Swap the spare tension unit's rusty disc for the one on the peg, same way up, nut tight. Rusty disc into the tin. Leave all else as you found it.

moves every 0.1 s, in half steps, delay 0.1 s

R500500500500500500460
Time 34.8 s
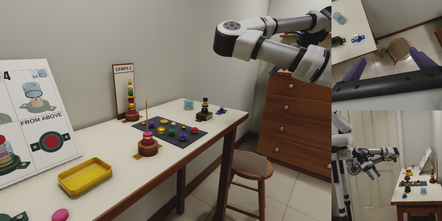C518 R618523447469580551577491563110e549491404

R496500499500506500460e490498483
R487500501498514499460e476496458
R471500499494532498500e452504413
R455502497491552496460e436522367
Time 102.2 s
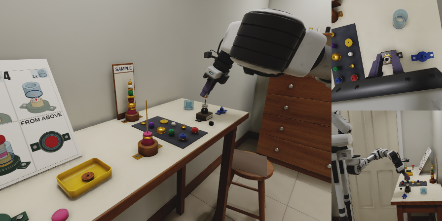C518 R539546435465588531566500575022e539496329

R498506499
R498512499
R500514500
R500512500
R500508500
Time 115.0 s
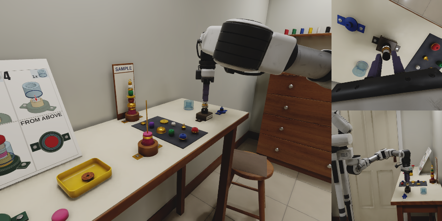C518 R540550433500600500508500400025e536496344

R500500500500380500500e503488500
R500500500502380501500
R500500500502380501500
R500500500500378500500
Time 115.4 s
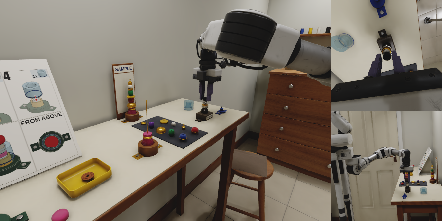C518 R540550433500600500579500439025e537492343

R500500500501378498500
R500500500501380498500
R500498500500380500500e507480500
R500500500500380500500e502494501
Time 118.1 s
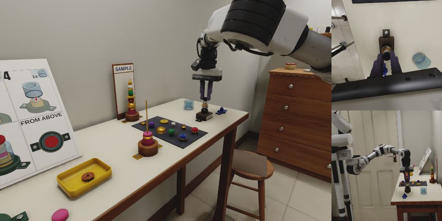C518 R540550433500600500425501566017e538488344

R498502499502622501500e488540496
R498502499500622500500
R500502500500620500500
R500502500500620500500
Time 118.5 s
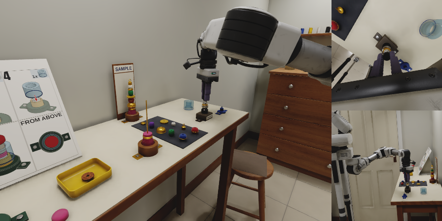C518 R540550433500600500499500600017e536495344

R498502499500622500500
R498502499500622500500
R498502499500620500500e494532505
R498502499500620500500
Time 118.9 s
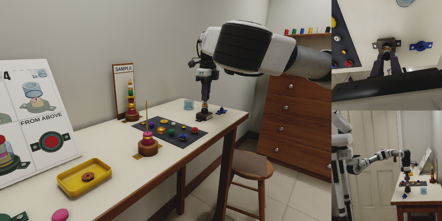C518 R540550433500600500574500568017e535500344

R498502499500620500500
R498502499500622500500
R498502499500622500500
R498502499500620500500
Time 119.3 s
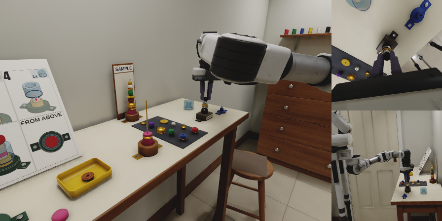C518 R540550433500600500600500490017e534504345

R498502499500620500500e501496496
R498502499500620500500
R498502499500622500500
R498502499500622500500
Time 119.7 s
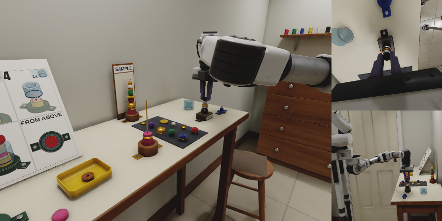C518 R540550433500600500560500420017e534505345

R498502499500620500500e500504497
R498502499500620500500e502484497
R498502499500620500500
R498502499502622501500
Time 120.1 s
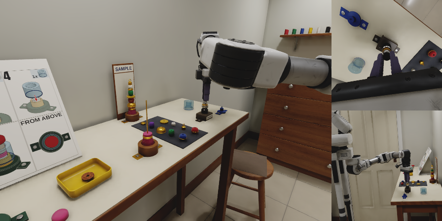C518 R540550433500600500480500402017e534505345

R498502499502622501500
R498502499500620500500
R498502499500614500500
R498502499500602500510
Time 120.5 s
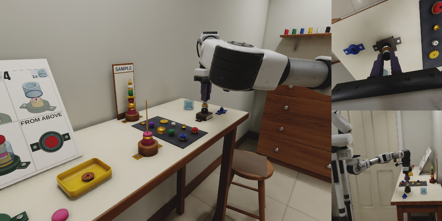C518 R540550433500600500414500449017e533508345

R498502499500566500508
R498502499500528500500
hold
R502500501500492500500
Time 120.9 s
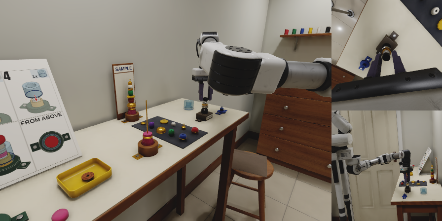C518 R540550433500600500401500485025e533509345

R502500501499458502500
R500500500499420502500
R500498500500394500500
R500500500501384498500
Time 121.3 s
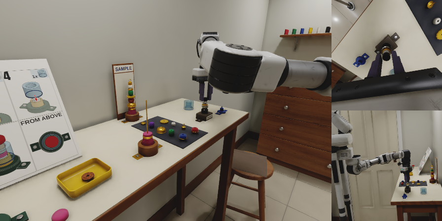C518 R540550433500600500413499451025e534507345

R500500500500380500500
R500500500500378500500
R500500500500378500500
R500500500500380500500
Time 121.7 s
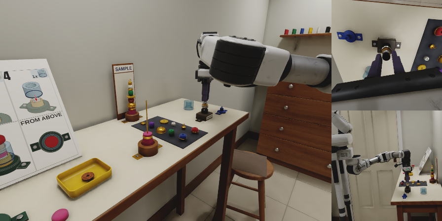C518 R540550433500600500477500403025e534503344

R500500500500380500500
R500498500500380500500
R500500500500378500500
R500500500500378500500
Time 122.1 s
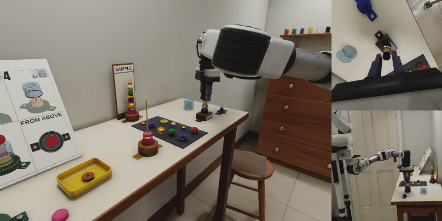C518 R540550433500600500557500418025e535497344

R500500500500380500500
R500500500500380500500
R500500500502380501500
R500498500502378501500
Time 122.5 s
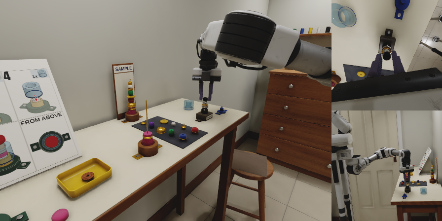C518 R540550433500600499599500488025e537491344

R500498500500378500500
R499500502501380498500
R500500500501380498500e501500498
R500500500500380500500e498506499
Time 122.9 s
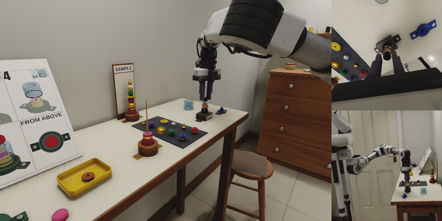C518 R540550433500600500576500565025e538486343

R500500500500380500500e500502500
R500500500500380500500e498502499
R500500500500378500500
R500500500500378500500e498504499
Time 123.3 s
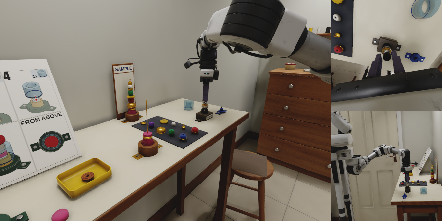C518 R540550433500600500502500600025e538487343

R500500500500378500500e498506499
R500500500500380500488
R498500499500386500500
R500500500500398500500
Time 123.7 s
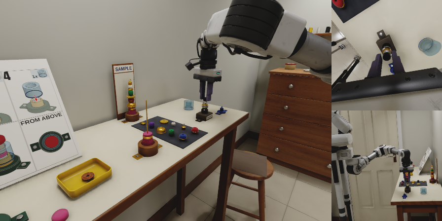C518 R540550433500600500427500569025e539485344

R500500500500434500500
R500500500500472500500
hold
hold
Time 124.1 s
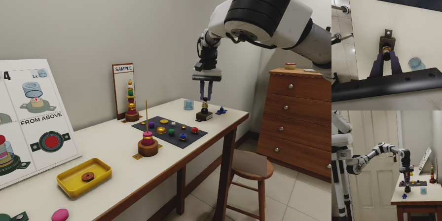C518 R540550433500600500407500536018e540482344

R499500502500502500493
R499500502500500500504
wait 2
R499500502500542500500e492520497
R499500502500582500500
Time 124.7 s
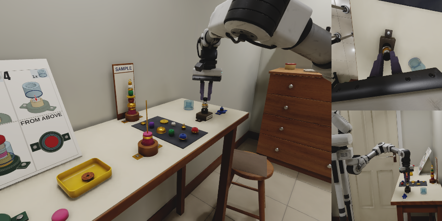C518 R540550433500600500407500537018e540483344

R499500502500610500500
R500500500500616500500
R500500500502620501500
R500500500500620500500
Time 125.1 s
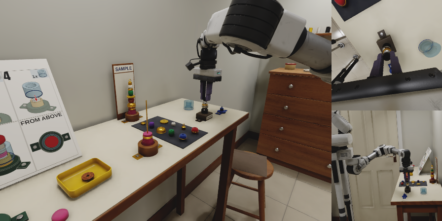C518 R540550433500600500457500591017e537489343

R500502500500622500500e490538500
R500502500500622500500
R498502499500620500500
R500502497500620500500
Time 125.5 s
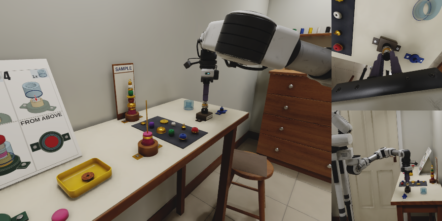C518 R540550433500600500539500592017e536496344

R500502497500620500500
R500502497500622500500
R500502497500622500500
R500502497500620500500e495530504
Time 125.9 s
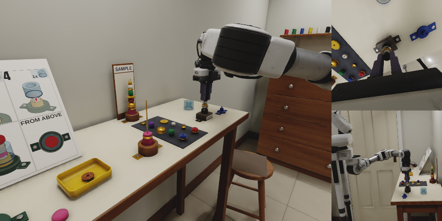C518 R540550433500600500595500533017e535501344

R500502497500620500500
R500502497499620502500
R498502496499622502500
R498502496499622502500e500500500
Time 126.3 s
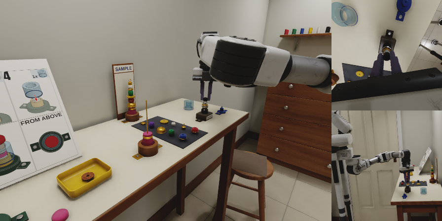C518 R540550433500600501588500452017e534506345

R498502496499620502500e502486497
R497502498499620502500
R497502498499620502500
R497502498499620502500
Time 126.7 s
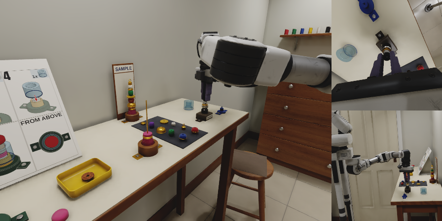C518 R540550433500600501523501403017e534506344

R497502498499620502500e502488501
R497502498499622502500
R497502498499622502500
R497502498499620502500
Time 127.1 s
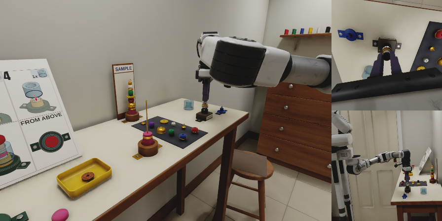C518 R540550433500600500443500418017e534506345

R498502499499614502500
R498502499500602500510
R498502499500566500508
hold
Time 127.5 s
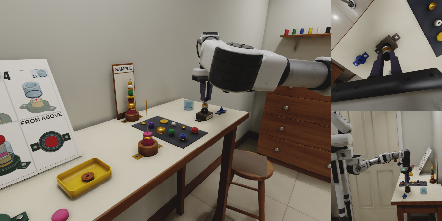C518 R540550433501600500402501479017e533509345

hold
R500500500500492500500
R500500500500458500500
R500500500500420500500
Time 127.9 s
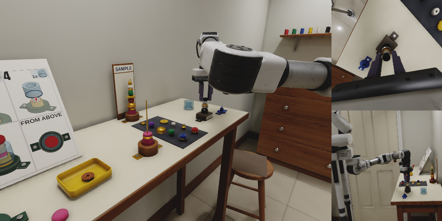C518 R540550433500600500402500480025e533508345

R500500500500394500500
R500500500500384500500
R500500500500380500500
R500500500500378500500
